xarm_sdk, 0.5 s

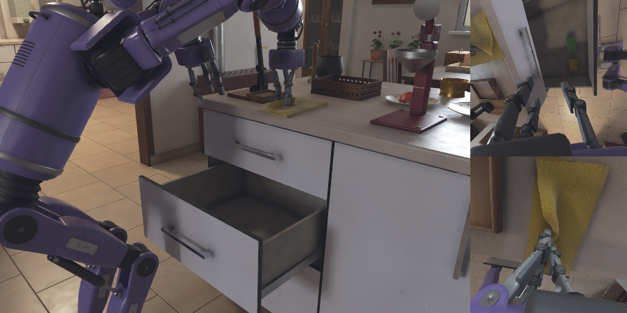R 626 -285 945, 1 -1 -100, 0 -100 1, 3. L 392 -159 983, 34 0 -94, -94 0 -34, 54. Camera -383 -1092 1217, 65 68 -35, 72 -69 0
right.set_servo_cartesian([626.5, -284.6, 944.8, 179.5, -0.5, 0.1])
right.set_gripper_position(22)
left.set_servo_cartesian([392.0, -158.6, 982.7, -160.3, -0.2, -90.1])
left.set_gripper_position(358)

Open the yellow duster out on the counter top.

right.set_servo_cartesian([624.2, -318.0, 993.5, 177.7, -5.3, 0.2])
right.set_gripper_position(38)
left.set_servo_cartesian([394.1, -175.9, 981.4, -159.0, -0.2, -90.1])
